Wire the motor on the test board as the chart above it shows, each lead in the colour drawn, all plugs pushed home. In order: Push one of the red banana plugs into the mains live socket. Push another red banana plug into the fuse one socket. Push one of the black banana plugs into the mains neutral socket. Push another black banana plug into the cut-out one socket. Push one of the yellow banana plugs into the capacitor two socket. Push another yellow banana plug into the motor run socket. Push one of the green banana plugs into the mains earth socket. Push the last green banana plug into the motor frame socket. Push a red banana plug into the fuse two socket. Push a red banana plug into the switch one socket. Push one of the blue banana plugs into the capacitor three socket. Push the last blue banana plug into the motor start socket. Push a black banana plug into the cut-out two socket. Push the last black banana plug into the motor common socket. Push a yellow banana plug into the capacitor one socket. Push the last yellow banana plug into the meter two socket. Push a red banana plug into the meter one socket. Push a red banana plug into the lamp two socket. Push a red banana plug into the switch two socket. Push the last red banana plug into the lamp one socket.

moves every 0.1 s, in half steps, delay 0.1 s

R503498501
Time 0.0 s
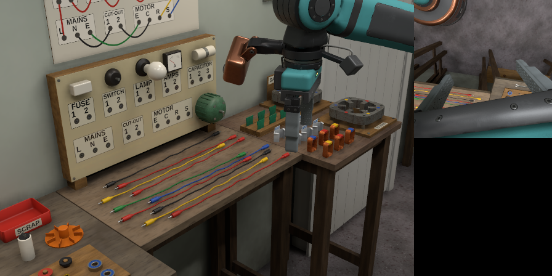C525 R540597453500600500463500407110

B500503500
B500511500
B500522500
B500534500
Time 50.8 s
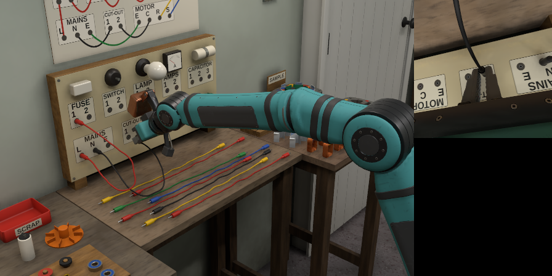C525 R445658590444560556429500429010

hold
hold
hold
R500498500
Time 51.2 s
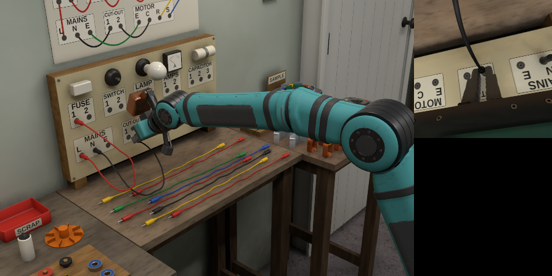C525 R444658591443560556430500429010

R497498503
R494500506
R493500507
R490498507
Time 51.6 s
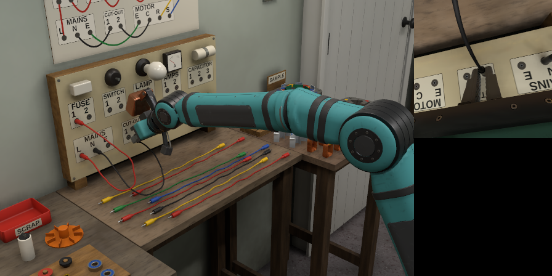C525 R443658592443560556430500429010

R490496507
R490494507
R493496507
R491496508
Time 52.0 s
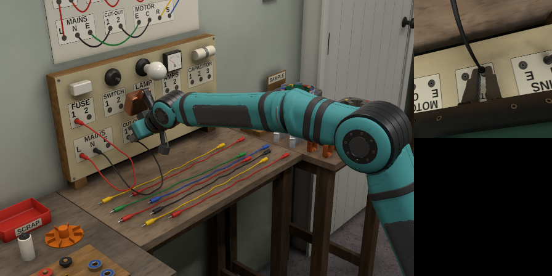C525 R442658593443560556430500429010

R489498508501500501500
R487498510503500503500
R487500510
R487500510503500503500
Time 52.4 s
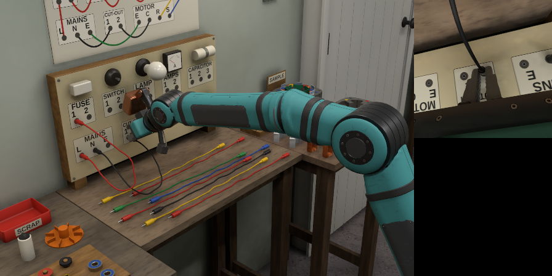C525 R441658594443560556430500429010

R486500514
R484500515
hold
hold
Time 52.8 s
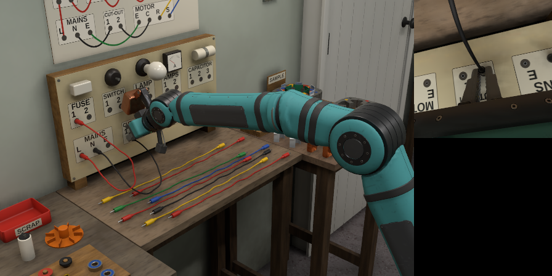C525 R440658595443560556430500429010

hold
R494498503503500503500
R500498497501500501500
hold
R501496499501500501510
R501496499500500500509
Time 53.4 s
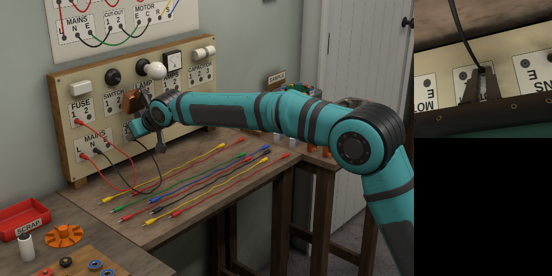C525 R440658595443560556430500429010

hold
hold
hold
hold
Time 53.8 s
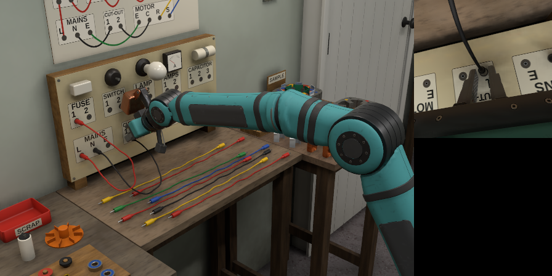C525 R440658595443561556430500429019

hold
R504492493
R513486487
R528468472499504499500
R548452455497510497500
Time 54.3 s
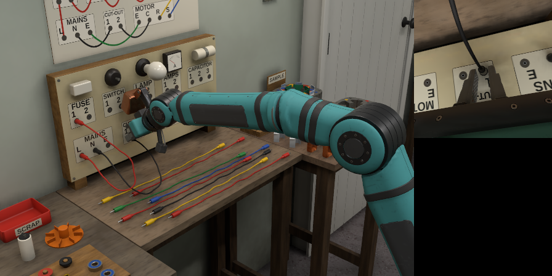C525 R441657594443560556430500429019

R569430439493522496500
R588418430491532494500
R602414436488544492500
R609420450489552491500
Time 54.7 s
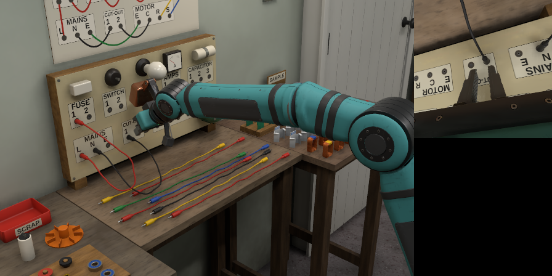C525 R450648586450563559423499436019

R609436480490556493500
R602456509493558496500
R598478545498560499500
R591500574503562499497
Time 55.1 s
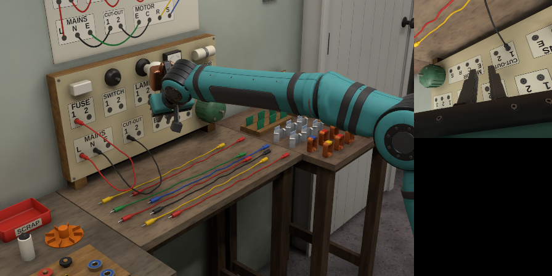C525 R468637581472568567407499462019

R585520597506562500500
R578536613509562498500
R573550617510562497500
R567560614512562496500
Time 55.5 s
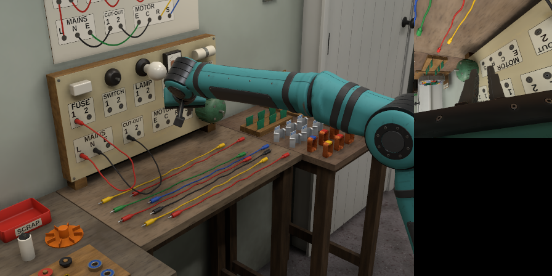C525 R483639595497567574400499497016

R560572603512564497500
R556580587510566497500
R552590568507568496500
R547594549505568496500
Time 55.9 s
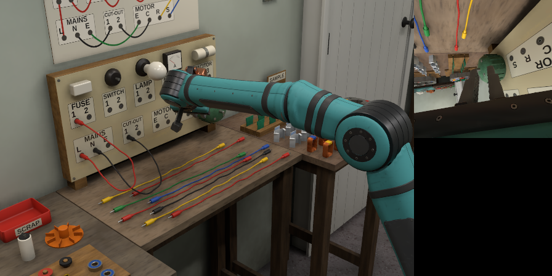C525 R495652615529562573407500538016

R540592530503562496500
R534580517503552498500
R525558507502536499500
R515534503500522500500
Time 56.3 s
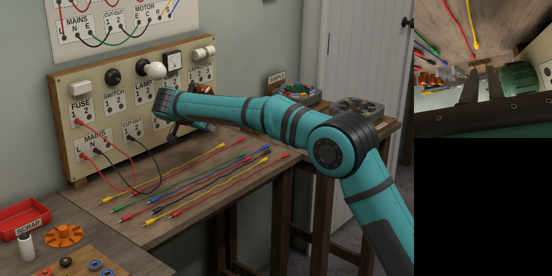C525 R501665620551561561424500564016

R508514500499510499500
hold
R501500499
hold
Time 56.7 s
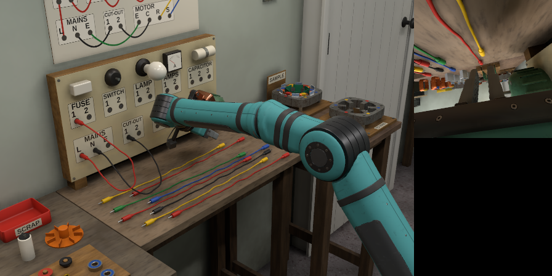C525 R503670621557560556430500572016

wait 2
R507504504
R516512513
R527528527
R534538534501498501500
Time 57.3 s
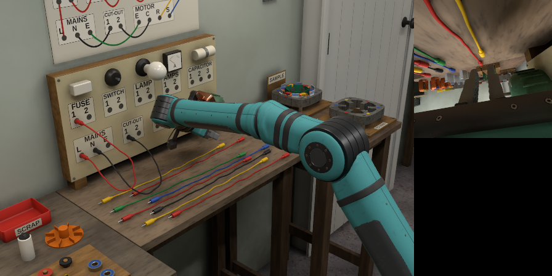C525 R503671622557560556430500572016

R529544528
R520542517
R509532506
R503520500
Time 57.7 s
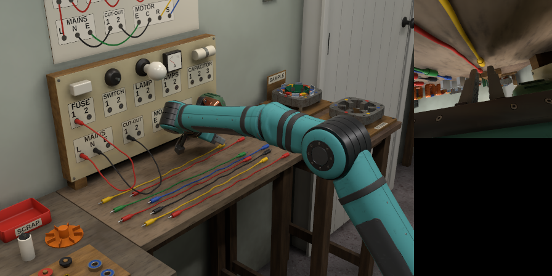C525 R508679627557560556430500571016

R501508499
hold
hold
R501496499500500500484
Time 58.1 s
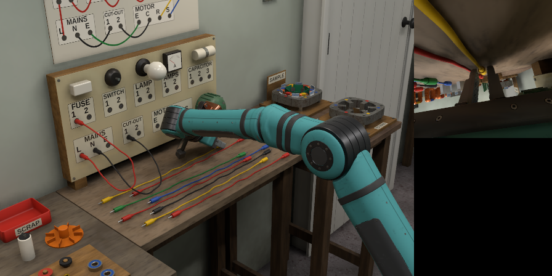C525 R508682627557560556430500571016

hold
hold
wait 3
R500488497500498500500
R500476497499496501500
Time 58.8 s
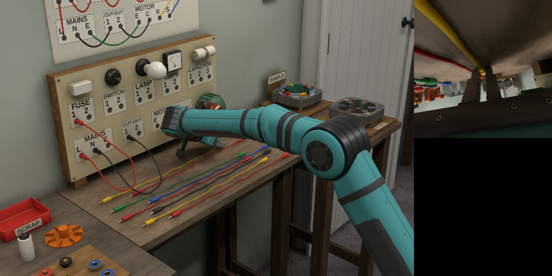C525 R508682628557560556430500571010

R500452500496484510500
R503434503493470521500
R508426503489456529500
R513428502486450536500
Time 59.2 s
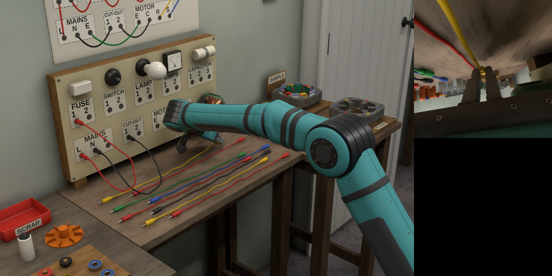C525 R508675628546565560423497563010

R516432501486446538500
R517432496486444540500
R525426491488446541500
R527420488490448542500
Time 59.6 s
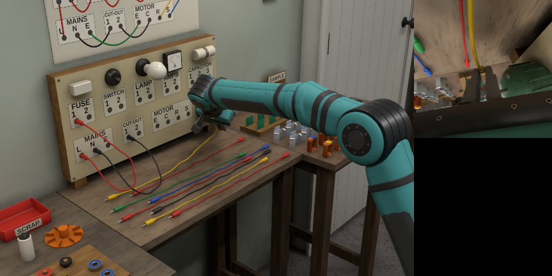C525 R510665628517576563410486541010

R529416487493450543500
R528414488494450543500
R523416493498452544500
R516420499501452542500
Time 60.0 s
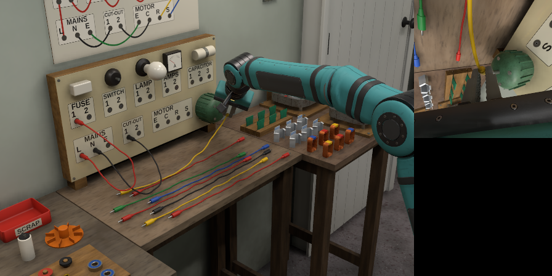C525 R514652627479579558408465515010

R505430510506452540500
R495438520507452540500
R480448531510452541500
R470454543511452542500
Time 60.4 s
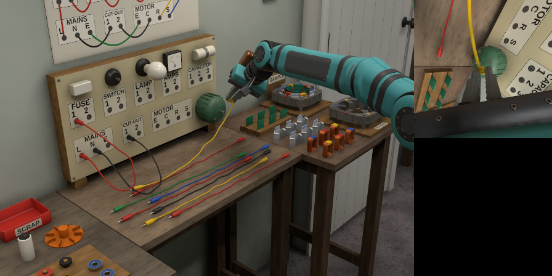C525 R515639628443568547420442486010

R457460556514452542500
R448466565512454542500
R439474570512460538500
R439482567508468530500
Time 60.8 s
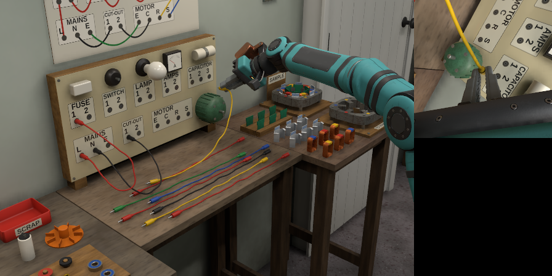C525 R508633638419549532442428463010

R453488550506480519500
R468492528
R488494510502496504500
hold
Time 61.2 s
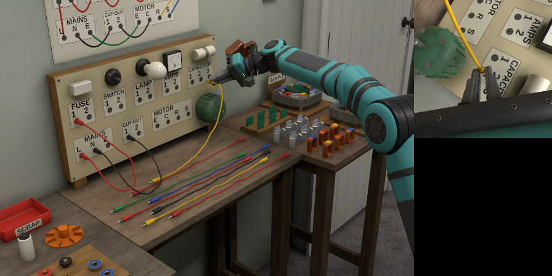C525 R500632647411539524454424454010

hold
hold
R500496497
R500496497
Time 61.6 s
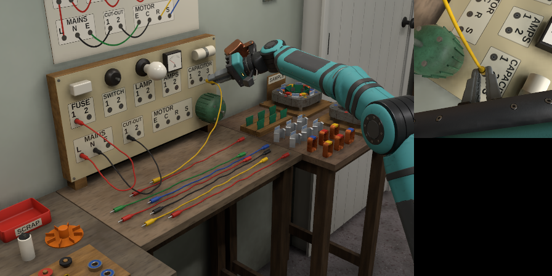C525 R500632647411539523455423454010

hold
R500496497
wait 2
R499496499
R496496501
R493498504
R494498506
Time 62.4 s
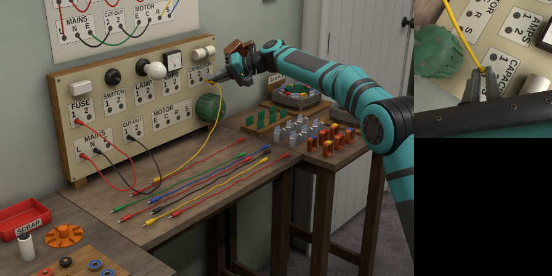C525 R500632647411539523455424454010

R493496507
R493496507
R491496506
R491498506
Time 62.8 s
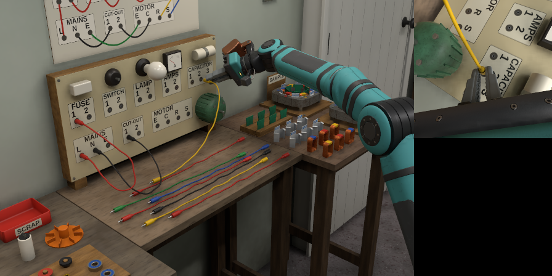C525 R498632649411539523455424454010

R491496506
R491496506
R490496507501502501500
R490496507
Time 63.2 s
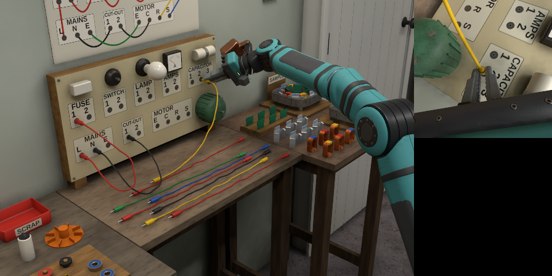C525 R497632650411539523455424454010

R489498506
R489498506501502501500
R487498507
R487498510
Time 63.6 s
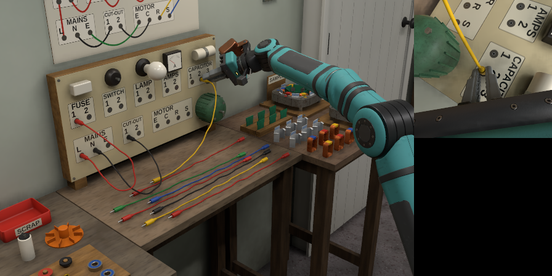C525 R496632651411539524454424454010

R489498508
hold
hold
R494496503
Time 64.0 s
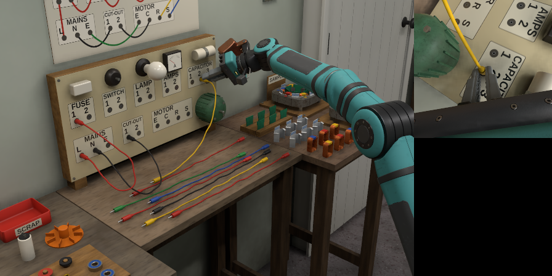C525 R495632652411539523454424454010

R500496497500502503500
hold
R500496497501500501510
R500496497500500500509
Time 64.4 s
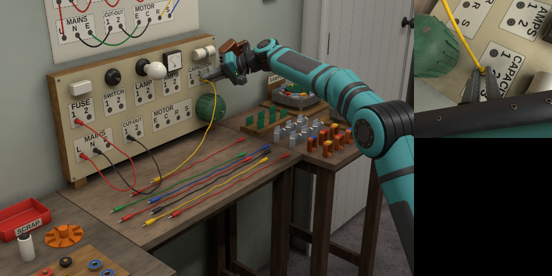C525 R495632652411539523455423455010

hold
hold
hold
hold
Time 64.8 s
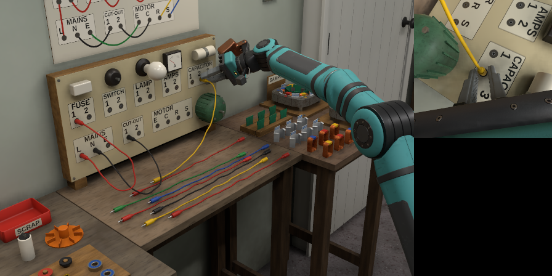C525 R495632652411539523455423455019

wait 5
R503496497
hold
hold
R507492496
R517488492503498500500
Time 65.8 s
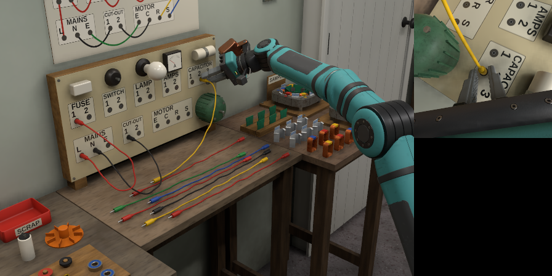C525 R496632652411539523455423455019

R538478479506494500500
R560470464510486499500
R572466439518474496500
R572468422527462494500
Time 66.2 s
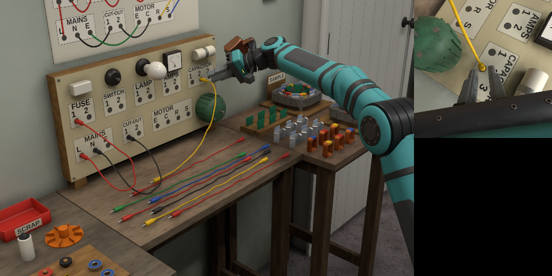C525 R502629648410538521457425450019

R558482407533454494500
R538496396536450492500
R516514390537448493500
R495530383536448492500
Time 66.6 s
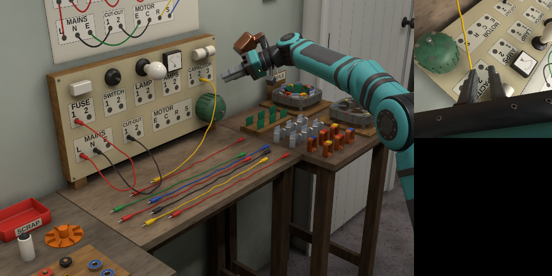C525 R511627633408539505470439427019

R476544381536448493500
R463554380537448492500
R452562381537450493500
R445568384536450496500
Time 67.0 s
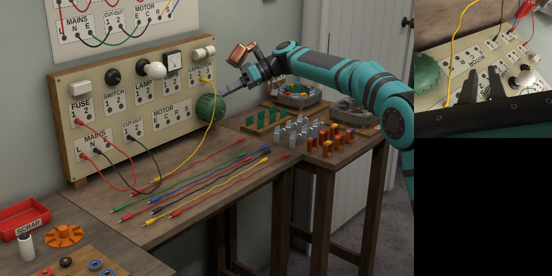C525 R507634614411544487492457410019

R438574387534450496500
R432574393534450499500
R426576399532450499500
R424578407533448499500
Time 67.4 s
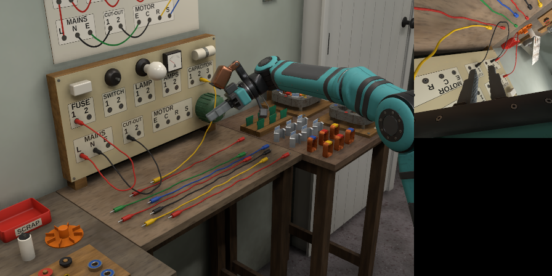C525 R497647595418550472519477404019

R420578422531446499500
R416576434529446501500
R420568451523450501500
R430556466518458500500
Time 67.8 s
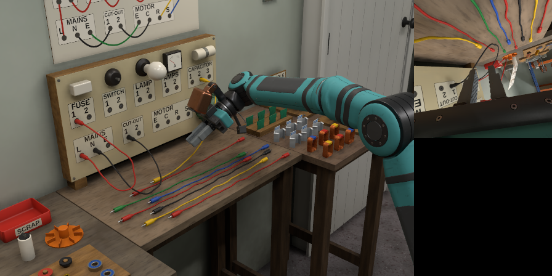C525 R483661582429556458547494412019

R451536481513470498500
R470520487507482500500
hold
hold
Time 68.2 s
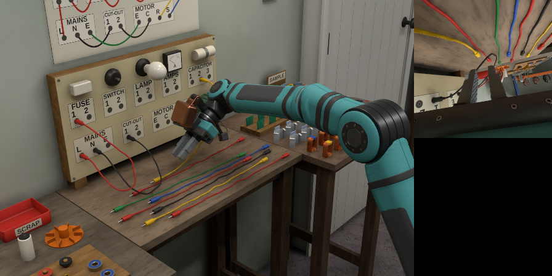C525 R474668579437560450562500421019

hold
hold
R495506496501504498500
R488514496501508498500
R475530490500522500500
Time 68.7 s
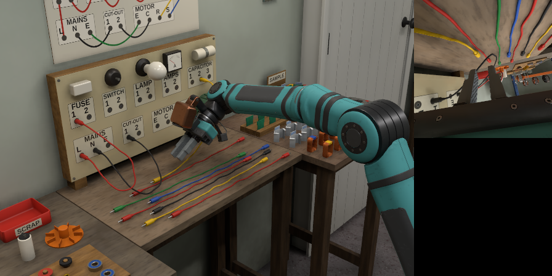C525 R474668579437560451561500421019

R465544486500530500500
R456548478500516500500
R453544474502494501500
R453536474502482501500
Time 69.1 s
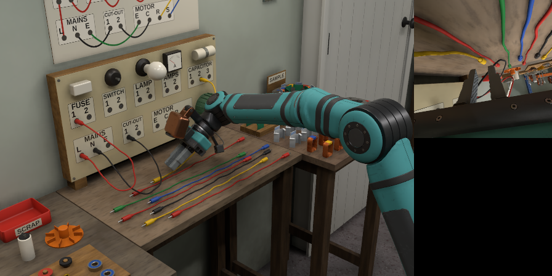C525 R468675576432560458552500415019

R459524474500486500500
R474508478
R486500485500498500500
R492498494
